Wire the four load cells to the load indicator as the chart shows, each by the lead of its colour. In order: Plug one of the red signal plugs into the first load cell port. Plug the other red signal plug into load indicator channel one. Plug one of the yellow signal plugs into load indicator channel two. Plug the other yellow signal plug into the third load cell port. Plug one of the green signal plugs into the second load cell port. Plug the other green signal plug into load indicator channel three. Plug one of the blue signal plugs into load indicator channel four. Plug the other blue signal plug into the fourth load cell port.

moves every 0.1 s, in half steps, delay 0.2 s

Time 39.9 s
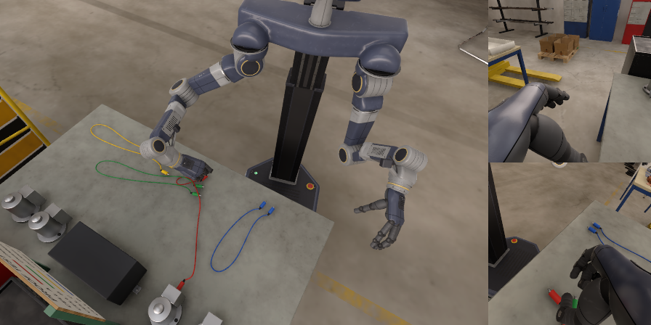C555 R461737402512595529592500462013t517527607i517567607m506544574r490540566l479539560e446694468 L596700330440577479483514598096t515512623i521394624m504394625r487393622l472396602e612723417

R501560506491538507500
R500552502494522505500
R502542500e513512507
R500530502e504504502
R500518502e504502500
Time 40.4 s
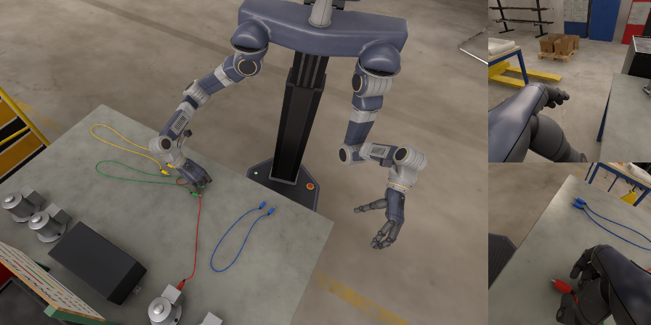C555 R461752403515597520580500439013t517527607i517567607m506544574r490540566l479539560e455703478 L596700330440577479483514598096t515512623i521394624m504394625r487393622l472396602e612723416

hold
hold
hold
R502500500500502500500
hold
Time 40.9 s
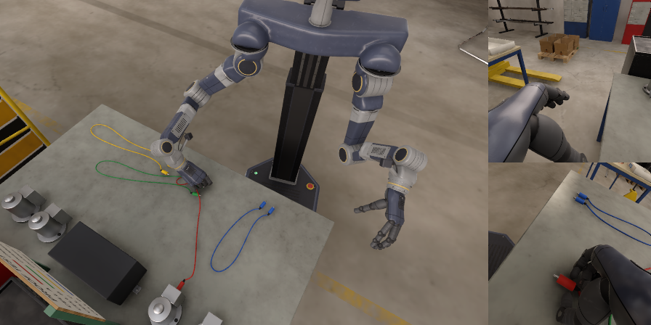C555 R461755403514597520580500440013t517527606i517567607m506544574r490540566l479539560e455704478 L596700330440577479483514598096t515512623i521394624m504394625r487393622l472396602e612723417

hold
Rt500504500i500496500
Rt500505500i500495500
hold
Ri501495500
Rt500502500i501495500
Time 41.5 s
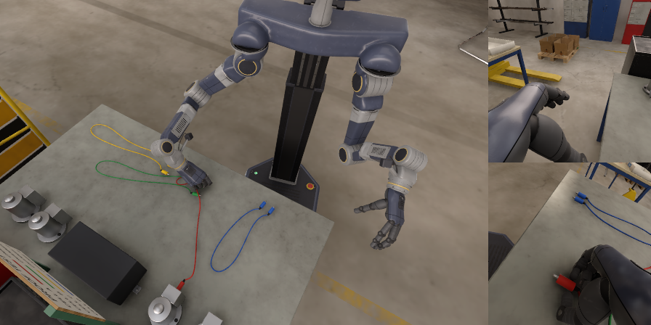C555 R461755403515597519579500439009t517530606i518564608m506544574r490540566l479539560e456704478 L596700330440577479483514598096t515512623i521394624m504394625r487393622l472396602e612723417

Ri501495500
Rt500503500i500495500
Rt500502498i500497498r500500499
Rt501509495i502491494m500500497r500500497l500500498
Rt502516491i503485490
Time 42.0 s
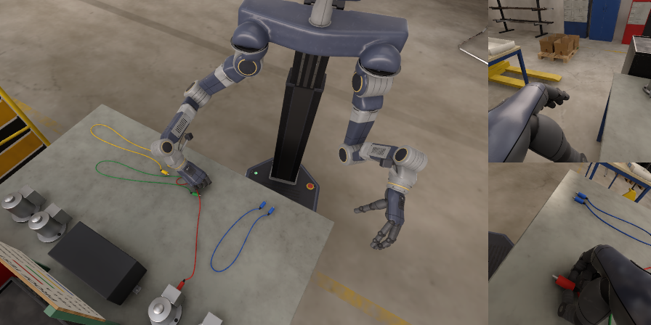C555 R461755403515597519579500439003t518532607i519558608m506543574r490540566l479539560e456704478 L596700330440577479483514598096t515512623i521394624m504394625r487393622l472396602e612723417

R500498502t502517491i503484490m500500497r500500497l501500497
R500490502t503518491i503483490m500500497r500500497
R500480502m500500497r500500497l501501497
R500462498500506500500t503517491m500500497r500500497
R499448492500518502500m500500497r500500497l500500498
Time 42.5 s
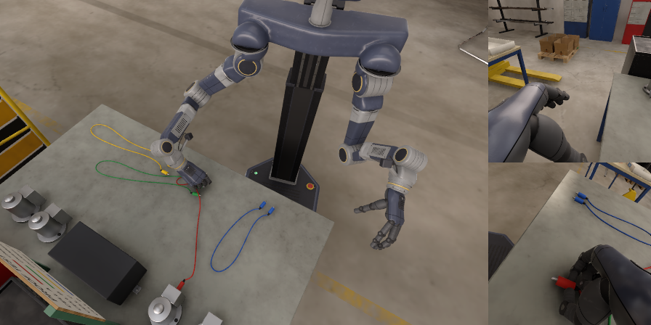C555 R461755403515597519579500439000t517535605i519557607m506544570r490540562l479539557e455704478 L596700330440577479483514598096t515512623i521394624m504394625r487393622l472396602e612723417

R498450484502536502500m500500497r500501497l500500498
R498462476504552502500e508504519
R497474472504558504500m500500497r500501498l500501498
R495484472504558504500
R495490472504558502500
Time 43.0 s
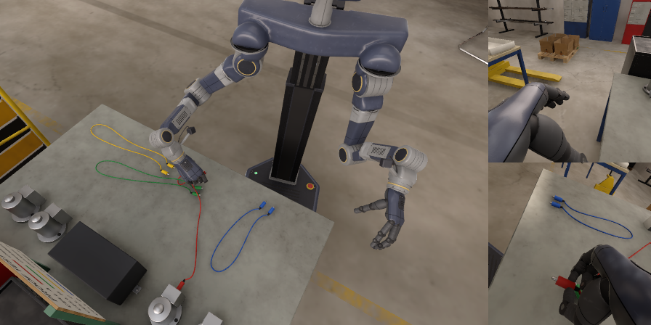C555 R461743398519597516557503418000t517535605i519557607m506544566r490541558l479540553e457704482 L596700330440577479483514598096t515512623i521394624m504394625r487393622l472396602e612723417

R495494472504560502500m500501499r499501499l500501499
R495494472504560502500e521516506
R497494472504560502500e518514500
R495494472504558502500i504483489r500502499
R495496472504558500500
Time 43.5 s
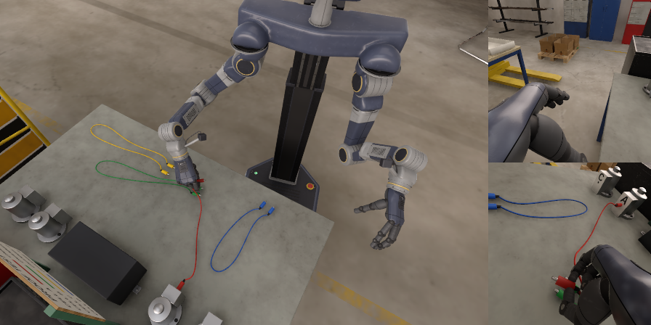C555 R459741390524597509505508400001t517535605i519557607m506545563r490542556l478542551e463708484 L596700330440577479483514598096t515512623i521394624m504394625r487393622l472396602e612723417

R497496472506560499500
R497494472506560499500
R497494472504560498500
R495494472504560498500e504510465
R497496474504560498500e498504460
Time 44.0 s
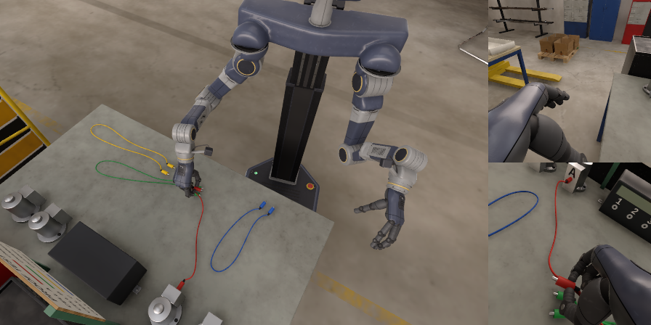C555 R458740381527596499451513414001t517535605i519557607m506545563r490543556l478542551e467713478 L596700330440577479483514598096t515512623i521394624m504394625r487393622l472396602e612723417

R495494472504560498500
R497496472504558496500
R497496472502558496500
R497494474502560496500
R497494474502560496500e490488439
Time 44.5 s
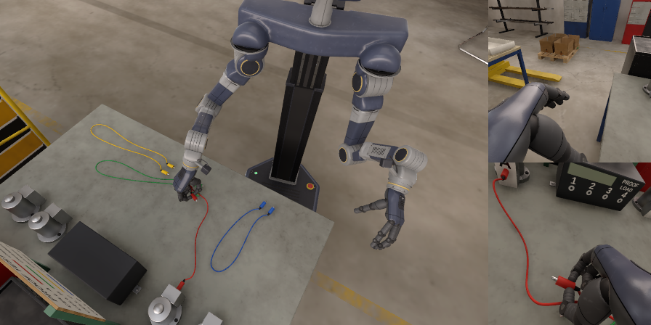C555 R456739373527596487414518453001t517535605i519557607m506545563r490543556l478542551e467714465 L596700330440577479483514598096t515512623i521394624m504394625r487393622l472396602e612723417

R497494472502560496500e489484437
R497496472500560496500e495484436
R497496472499558494500e499482436
R497494474499558494500
R498494476500554496500
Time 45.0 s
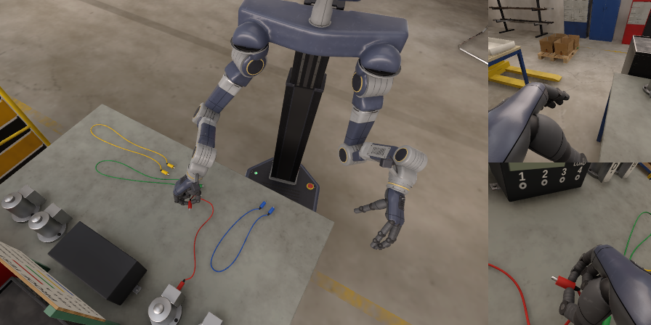C555 R455738365520595474403522507001t517535605i519557607m506545563r490543556l478542551e465710448 L596700330440577479483514598096t515512623i521394624m504394625r487393622l472396602e612723417

R500496480500546498500
R498496484498536498500
R499496490498526498500
R500496496
R500498500500504500500
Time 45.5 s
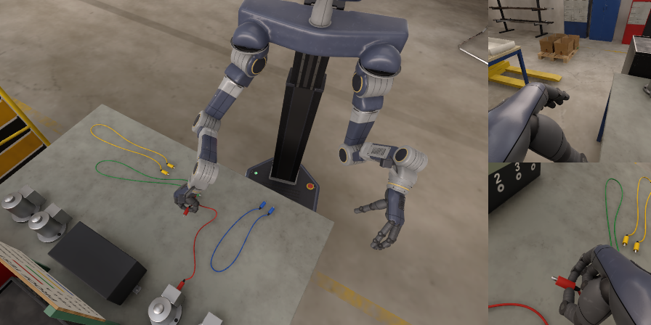C555 R454737359511594468414525544001t517535605i519557607m506545563r490543556l478542551e467707437 L596700330440577479483514598096t515512623i521394624m504394625r487393622l472396602e612723417

hold
hold
hold
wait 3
B505497500
B515489500
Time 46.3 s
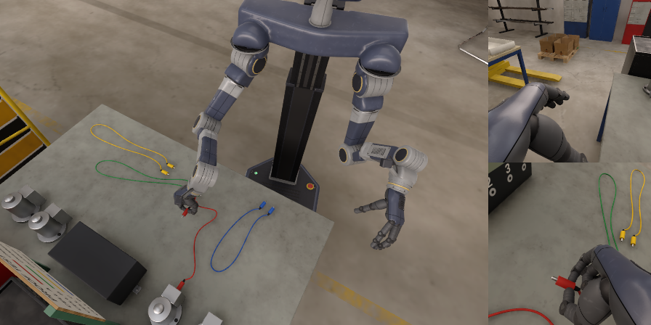C555 R454737358509594467417526549001t517535605i519557607m506545563r490543556l478542551e468706435 L596700330440577479483514598096t515512623i521394624m504394625r487393622l472396602e612723417

B526479500
B536471499
B542467499
B543467499
B539470499
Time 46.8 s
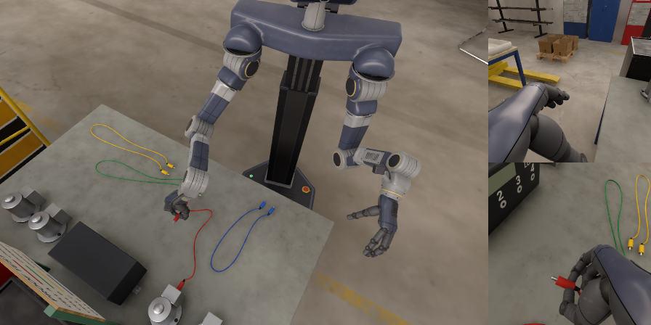C555 R441736349509594466417525550001t517535605i519557607m506545563r490543556l478542551e452706424 L583700321440577479484514598096t515512623i521394624m504394625r487393622l472396602e597723405

B530477499
B519486500
hold
hold
hold
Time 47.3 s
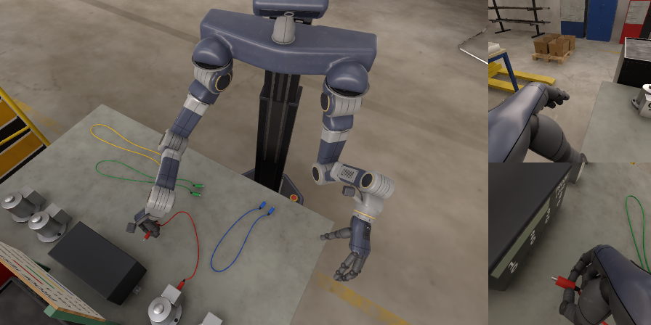C555 R423737336509594467417526550001t517535605i519557607m506545563r490543556l478542551e439707414 L565700308441578479484514598096t515512623i521394624m504394625r487393622l472396602e583723395

hold
hold
hold
hold
hold
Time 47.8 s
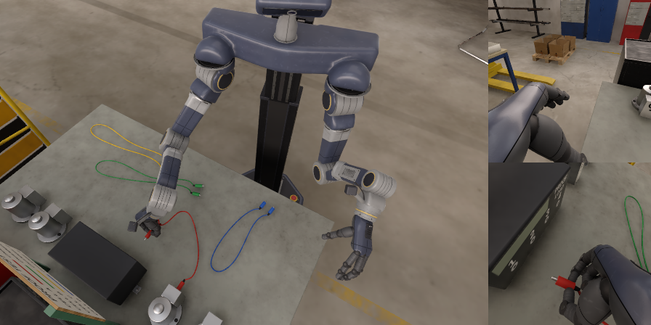C555 R424737337509594467417526550001t517535605i519557607m506545563r490543556l478542551e439706414 L566700308440577479484514598096t515512623i521394624m504394625r487393622l472396602e583723395

hold
hold
hold
R492516483
R486534465498502500500
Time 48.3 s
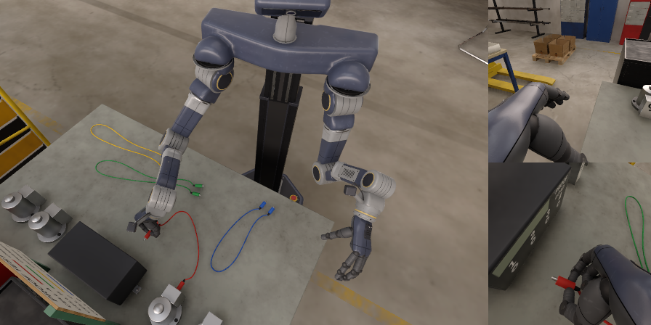C555 R424737337509594467417526550001t517535605i519557607m506545563r490543556l478542551e439706414 L566700308440577479484514598096t515512623i521394624m504394625r487393622l472396602e583723395

R484540459496502502500
R484536459
R484522465
R485506473
R488498481
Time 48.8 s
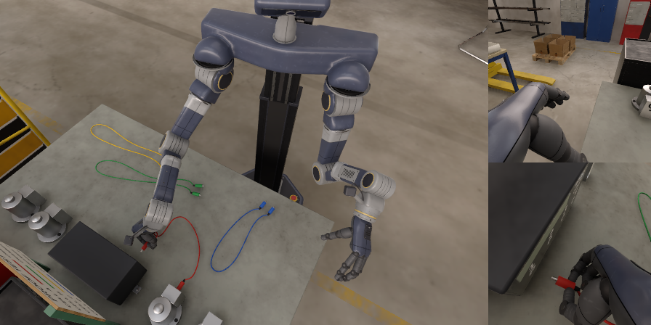C555 R420746327508594466417525550001t517535605i519557607m506545563r490543556l478542551e440703408 L566700308440577479484514598096t515512623i521394624m504394625r487393622l472396602e583723395

R490496485
R493496491
R495498492
R497498494t503517492i504483488
hold
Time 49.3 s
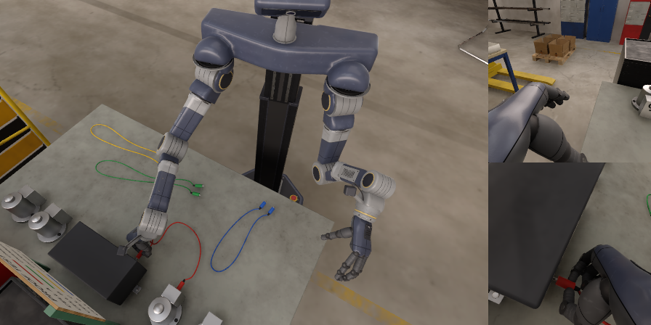C555 R417746323508593465417526550001t517535605i519557607m506545563r490543556l478542551e440701404 L566700308440577479484514598096t515512623i521394624m504394625r487393622l472396602e583723395

R500498496
hold
hold
hold
R495496494
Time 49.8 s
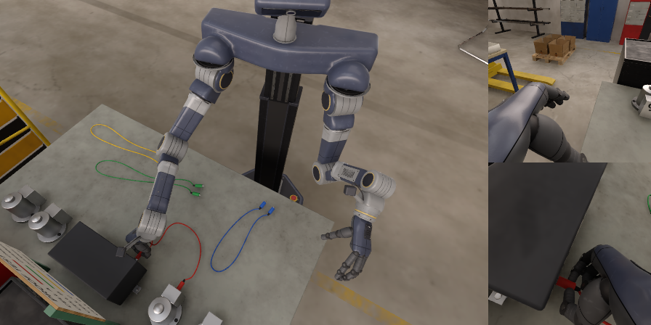C555 R417746322508593465417525550001t517535606i519557607m506545563r490543556l478542551e440700404 L566700308440577479484514598096t515512623i521394624m504394625r487393622l472396602e583723395

R493496489
R492496485
R492494483
R492494481
R492494481
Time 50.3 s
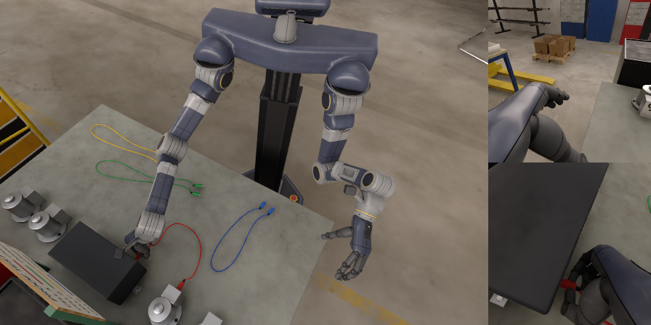C555 R416746321508594466418525551001t515535605i519557607m506545563r490543556l478542551e440699402 L567700309440577479484514598096t515512623i521394624m504394625r487393622l472396602e583723395

R494494483
R495494486t505517490i504483489
R497496494
R500498502
R502498504
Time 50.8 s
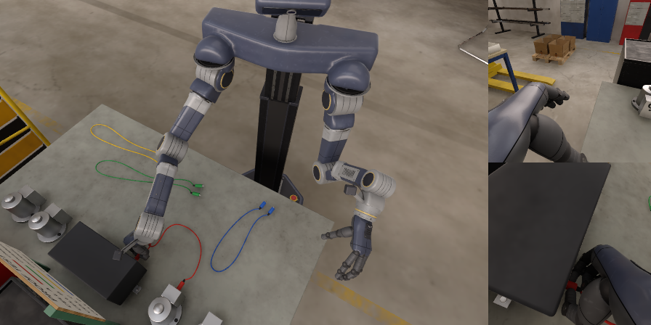C555 R416746320508594465418526551001t514535605i519557607m506545563r490543556l478542551e441698401 L567700309440577479484514598096t515512623i521394624m504394625r487393622l472396602e583723395

R503498506
hold
hold
hold
hold
hold
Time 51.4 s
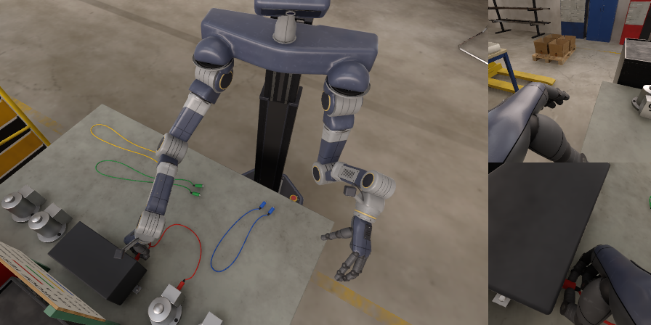C555 R416746320508593465417526550001t516535605i519557607m506545563r490543556l478542551e440700403 L566700308440577479484514598096t515512623i521394624m504394625r487393622l472396602e583723395

R500496504
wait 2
R500498504t502513493i503487492
R500498502t501505498i501495498
Rt500499500i500501500
R500496504t500498500i500502500
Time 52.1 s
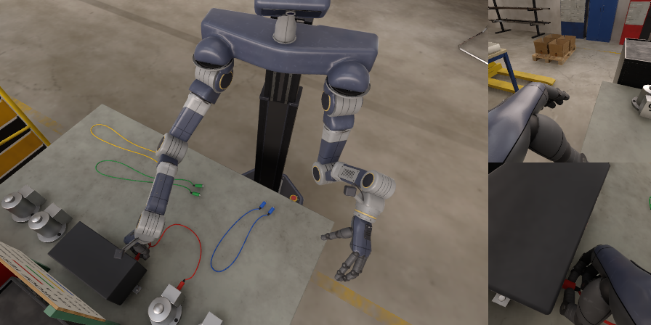C555 R416746320508593465417526550001t516535606i519557607m506545563r490543556l478542551e440700403 L566700308440577479484514598096t515512623i521394624m504394625r487393622l472396602e583723395

R499486508t500497499i500503499e490494503
R499474514t500496499i499503499
R505458530t500493500i499508500m500499505r500498504l501498502
R513450547500498500500t501496501m500498507l500499503
R517454567500486502500m500498507r500498507l501498506
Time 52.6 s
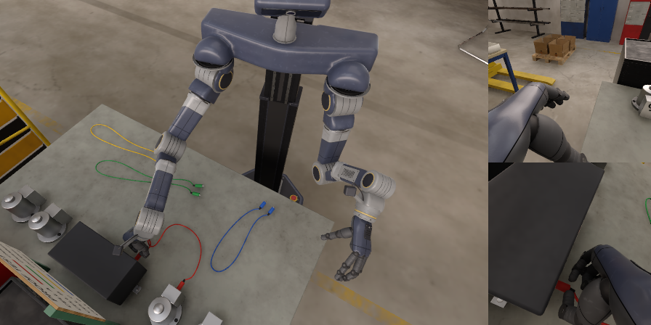C555 R416742323508593465417526550008t516530605i518561607m506545563r490543556l478542551e439699404 L566700308440577479484514598096t515512623i521394624m504394625r487393622l472396602e583723395

R516466581499470506500i500501500m500500506r500500504
R504480576499456508500m500501504r500500502l500500503e485538588
R490492561499446508500m500501503r500500502l500500502e487528588
R481498550497442508500r500500502l500500502e495526587
R478500544495442509500e503524586
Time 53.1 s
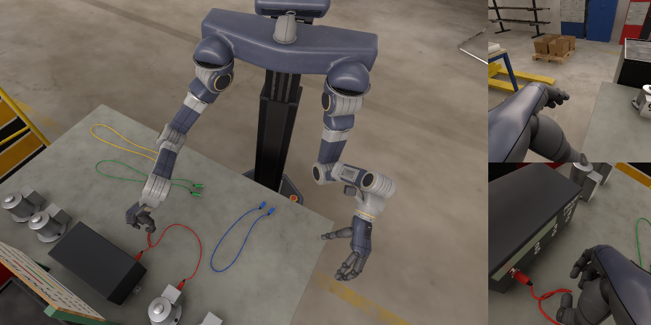C555 R418732342513594467405521522013t517527606i517567608m506543573r490541563l478540558e435709425 L566700308440577479484514598096t515512623i521394624m504394625r487393622l472396602e583723395

R478500542495442509500r500500502e510522581
R478500540493442509500e516518577
R478502540493442507500r500499501e520514572
R478502540493442507500e517508567
R476500541491442507500e512502559
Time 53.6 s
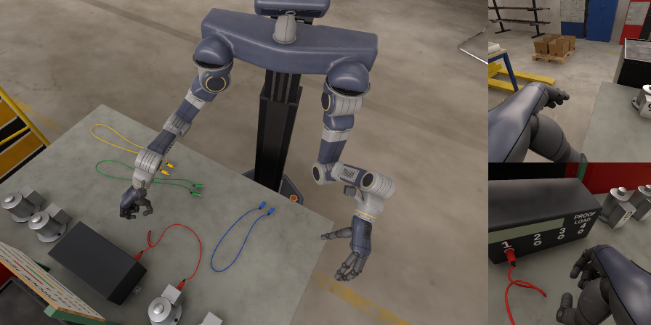C555 R412733353523593472406513468013t517527606i517567608m506543574r490541566l478539559e438714448 L566700308440577479484514598096t515512623i521394624m504394625r487393622l472396602e583723395

R476502541490442505500e505496552
R476502541490442503500e497490545
R478500540490442501500e488484535
R480500536490448501500e481482526
R483500530492454501500
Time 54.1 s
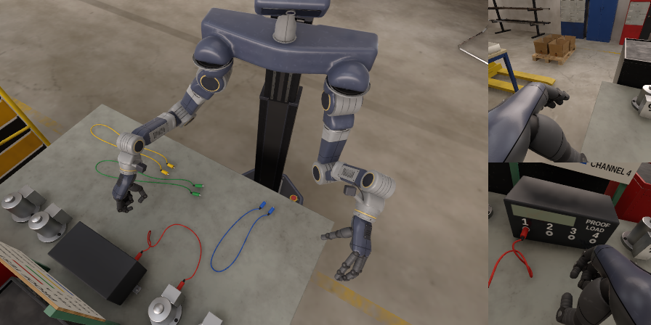C555 R406733364533592479436505423013t517527606i517567608m506543574r490540566l478539559e439713461 L566700308440577479484514598096t515512623i521394624m504394625r487393622l472396602e583723395

R486498524492464501500
R492498519494474499500
R497500512498486498500
hold
hold
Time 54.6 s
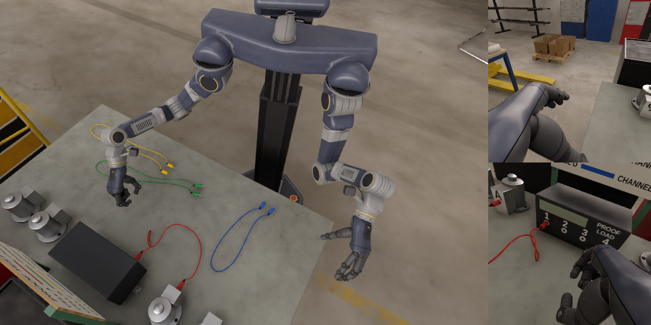C555 R403734370539591484462500408013t517527606i517567608m506543574r490540566l478539559e435709463 L566700308440577479484514598096t515512623i521394624m504394625r487393622l472396602e583723395

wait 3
R504500500
hold
R502500500
hold
hold
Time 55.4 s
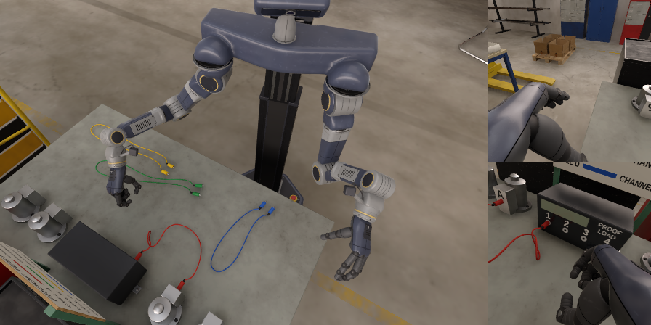C555 R403734370539591484462500408013t517527606i517567608m506543574r490540566l478539559e435709463 L566700308440577479484514598096t515512623i521394624m504394625r487393622l472396602e583723395

B499500499
B493505491
B481513477
B469522462
B460528451
B456532446
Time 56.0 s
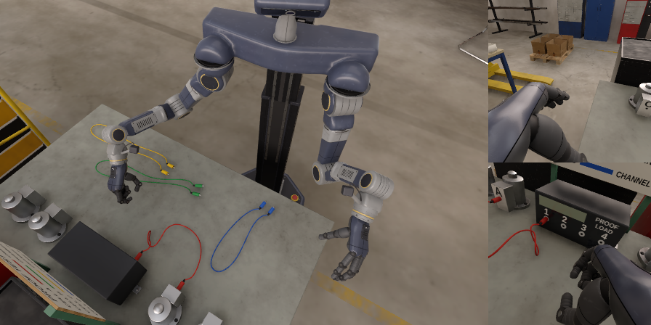C555 R403735379538591483458501409013t517527606i517567608m506543574r490540566l478539559e443710476 L563700310440578482488514598096t515512623i521394624m504394625r487393622l472396602e586723398

B457531447
B464527454
B474519466
B486510482
hold
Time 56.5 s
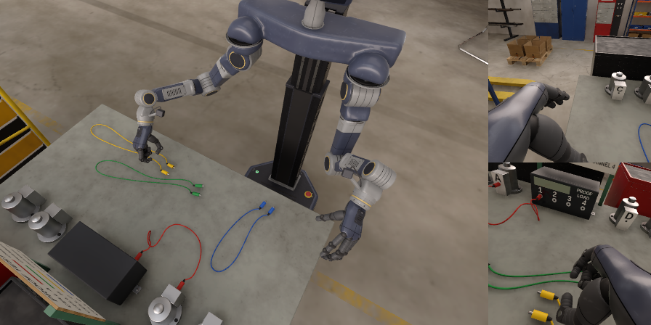C555 R415733419534591476442500418013t517527606i517567608m506543574r490540566l478539559e466709502 L561699324437577492505514599096t515512623i521394624m504394625r487393622l472396602e596723403

hold
hold
hold
hold
hold
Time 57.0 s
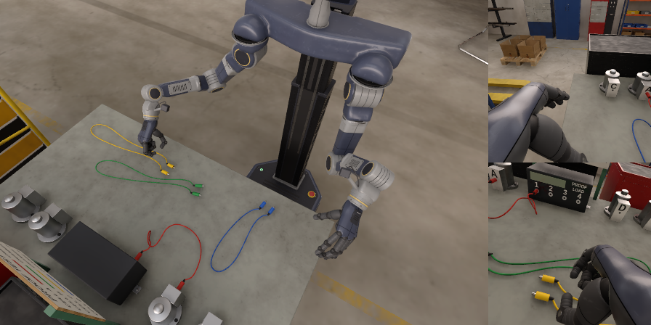C555 R416734424534591475440501420013t517527606i517567608m506543574r490540566l478539559e471709507 L559700324437577495509514599096t515512623i521394624m504394625r487393622l472396602e597723404

hold
hold
hold
R504504500500498500500
R517528492500488500500
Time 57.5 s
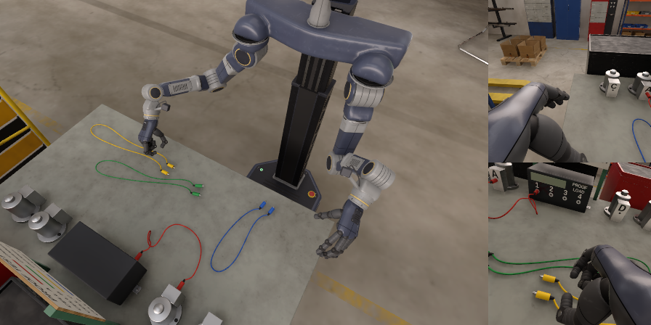C555 R417734425534591475440500420013t517527606i517567608m506543574r490540566l478539559e471709507 L560700325437577494508514599096t515512623i521394624m504394625r487393622l472396602e598723404

R530556483500478500500
R534568480500474502500
R532564483498476502500
R521548490498486500500
R508534499500496500500
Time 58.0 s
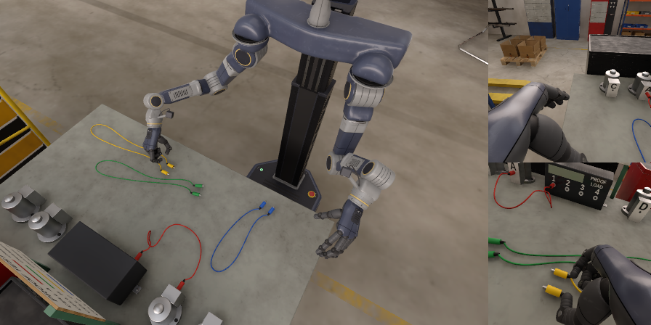C555 R422744422537591480451500413013t517527606i517567608m506543574r490540566l478539559e472712505 L560700325437577494509514599096t515512623i521394624m504394625r487393622l472396602e598723404

R505524510e508504503
R510518517e513504509
R507512513
R503506506
R502502502
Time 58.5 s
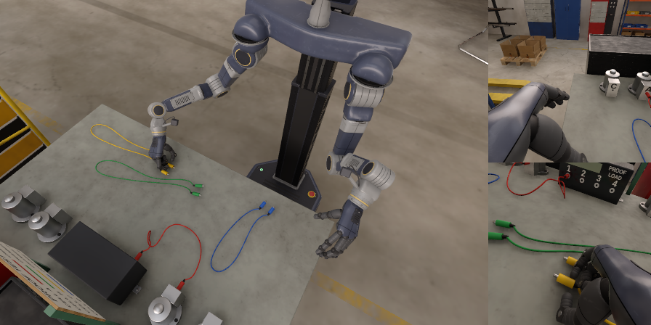C555 R425754422538591482457500410013t517527606i518567607m506543574r490540566l478539559e475714504 L560700325437577494509514599096t515512623i521394624m504394625r487393622l472396602e598723404

hold
hold
hold
Rt500505500i500495500
hold
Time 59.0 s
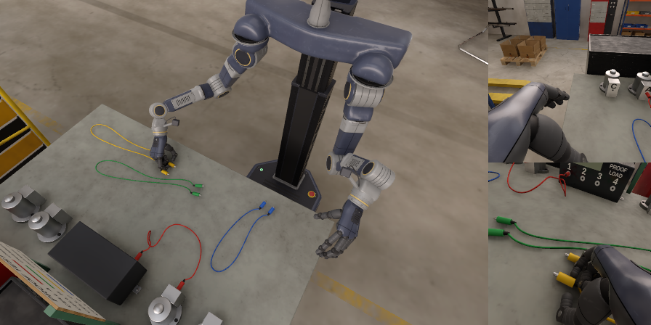C555 R425755423538591482457500410013t517527606i518567607m506543574r490540566l478539559e476714504 L560700325437577494509514599096t515512623i521394624m504394625r487393622l472396602e597723404

hold
Ri501495500
Rt500501500i501495500
Rt500501500i501495500
Rt500503500
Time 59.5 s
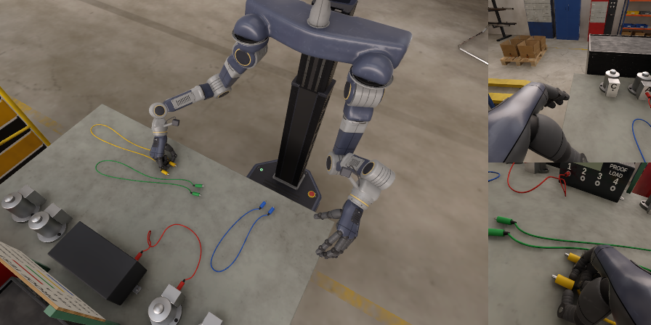C555 R425755423538591482457500410006t517532606i518562608m506543574r490540566l478539559e476714504 L560700325437577494509514599096t515512623i521394624m504394625r487393622l472396602e597723404

Rt501506498i501493497m500500499r500500499
Rt501513493i502487492m500500497r500500497l501500497
Rt502519489i503482488
R500496500m500500497r500500497
R500488502m500500497r500500497l501500498
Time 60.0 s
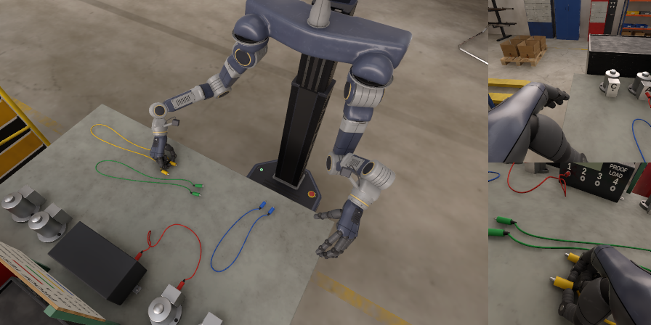C555 R425755423538591482457500410001t518534606i519557608m506543573r490540565l479539559e476714504 L560700325437577494509514599096t515512623i521394624m504394625r487393622l472396602e597723404

R500470500500504500500i503482489m500500497l500500498
R496452496502512500500m500500497r500500497l500500498
R487446491504526498500m500500497l500500498
R478452484504544498500m500500497r500501497l500501498
R474466479506556495500
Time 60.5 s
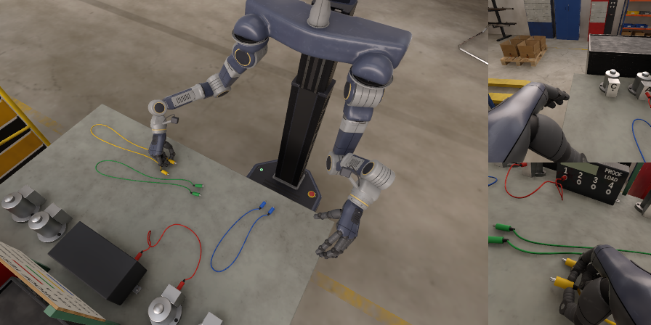C555 R425749422537591481453501412000t517535606i519557608m506543568r490540560l479539555e475714504 L560700325437577494509514599096t515512623i521394624m504394625r487393622l472396602e597723404

R473478477505560493500i504482488m500501497l500501498
R471484475505560493500r500501498e496504482
R471488475503560494500e492502479
R471492477503560494500e489504473
R473492477503560494500r499502499l500501499e485502467
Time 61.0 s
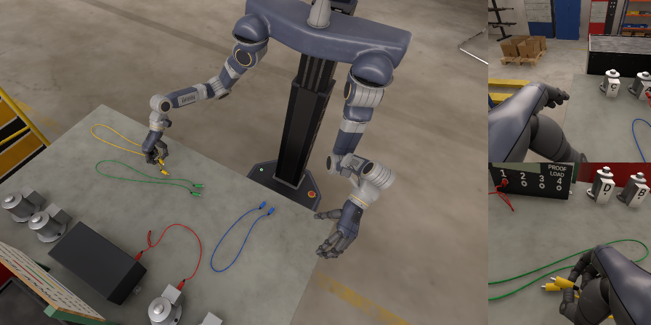C555 R417741416529591469417508445001t517535606i518557608m506544563r490541557l478541552e476715501 L560700325437577494508514599096t515512623i521394624m504394625r487393622l472396602e597723404

R473492477501560492500e478498462
R471492477501562492500e474494458
R471494477499562492500e469490455
R471492477499560492500e465484451
R473492477499560492500e464480447
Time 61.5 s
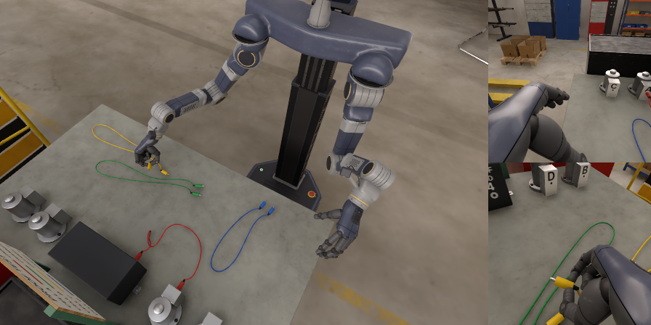C555 R408739409515590459401515498001t517535606i518557608m506545563r490543556l478542551e471715492 L560700325437577494508514599096t515512623i521394624m504394625r487393622l472396602e597723404

R473492477497560494500e464478443
R475492476495558494500
R478492480495552494500
R482492484498542496500
R487494487498532496500
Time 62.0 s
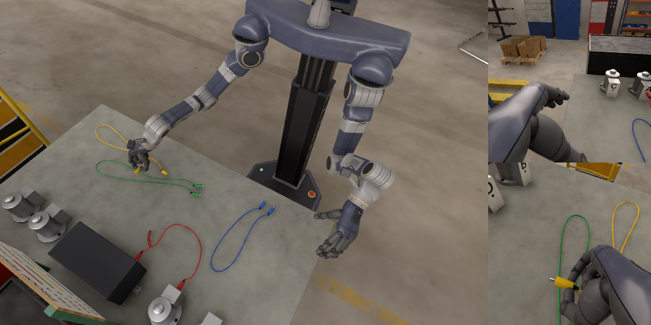C555 R400738402496588453416523550001t517535606i518557608m506545563r490543556l478542551e462710478 L560700325437577494509514599096t515512623i521394624m504394625r487393622l472396602e597723404

R491496493498520498500
R498498498
hold
hold
hold
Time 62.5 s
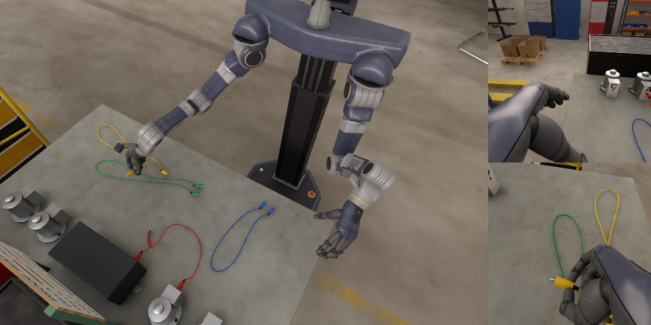C555 R396737399486588454432526569001t517535606i518557608m506545563r490543556l478542551e458706470 L560700325437577494509514599096t515512623i521394624m504394625r487393622l472396602e598723404

R502498500500500500500 B500500501
B504499510
R502498502 B511499527
B519498544
B524498556
B526498561
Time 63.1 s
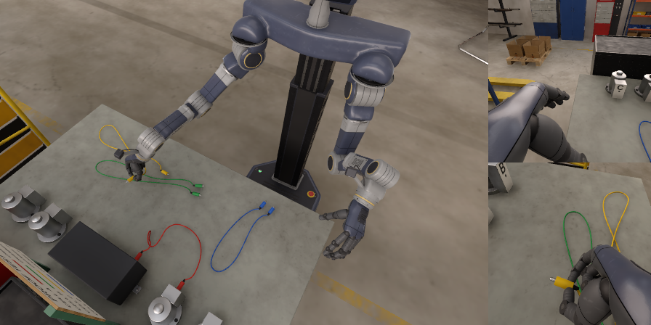C555 R399736384490588453427526564001t517535606i518557608m506545563r490543556l478542551e456706458 L568700322437577489501514599096t515512623i521394624m504394625r487393622l472396602e600723403

B524498558
B520498547
B513499532
B505500514
hold
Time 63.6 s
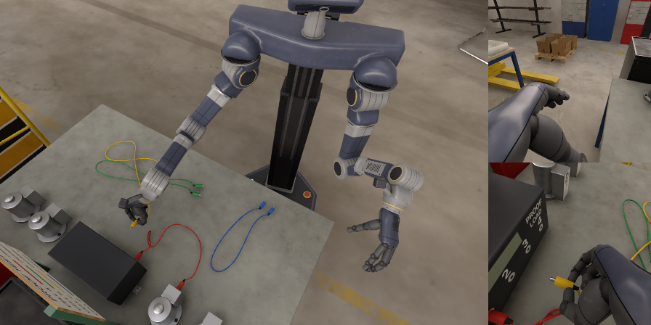C555 R412737343499588452417526549001t517535606i518557608m506545563r490543556l478542551e454706428 L590700314440577478482514597096t515512623i521394624m504394625r487393622l472396602e605723401

hold
hold
hold
hold
hold
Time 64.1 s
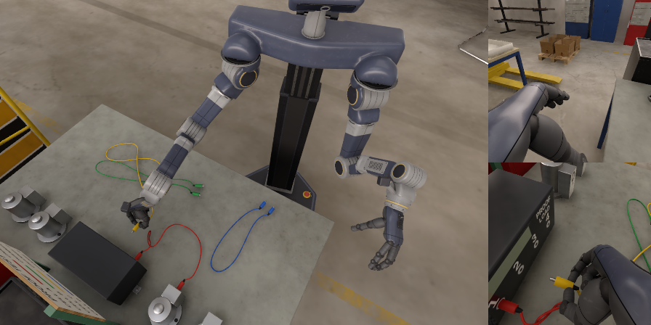C555 R413737343499588452416526549001t517535606i518557608m506545563r490543556l478542551e454706428 L590700315441577478482514597096t515512623i521394624m504394625r487393622l472396602e606723401

hold
hold
hold
R491516487
R481532470498502500500
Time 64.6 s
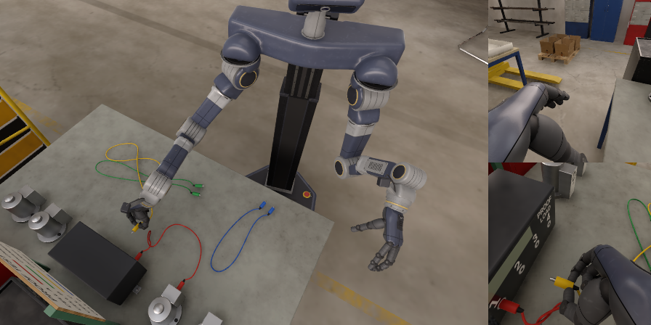C555 R413736343499588452416526549001t517535606i518557608m506545563r490543556l478542551e454706428 L590700315441577478482514597096t515512623i521394624m504394625r487393622l472396602e606723401

R478540464
R478536466498502502500
R481520472
R486504477
R490498481
